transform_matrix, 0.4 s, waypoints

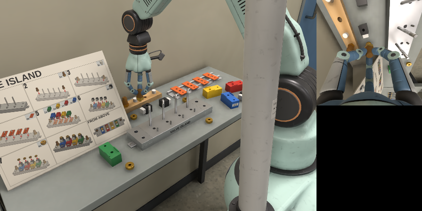R 458 91 121, 4 2 -100, -77 64 -1, 14, tips 0 -15 146, 13 8 146, -12 7 146. Base. Camera -241 555 586, 66 -52 -54, -63 -77 -3
matrix: -0.638 -0.769 0.036 0.458 -0.769 0.639 0.024 0.091 -0.041 -0.012 -0.999 0.121; gripper: 0.014; thumb: 0.000 -0.015 0.146; index: 0.013 0.008 0.146; middle: -0.012 0.007 0.146
base: 0.000 0.000 0.000

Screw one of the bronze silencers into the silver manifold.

matrix: -0.177 -0.984 0.019 0.383 -0.983 0.178 0.050 0.160 -0.052 -0.010 -0.999 0.123; gripper: 0.000; thumb: 0.000 -0.007 0.142; index: 0.002 0.001 0.140; middle: -0.003 0.002 0.140
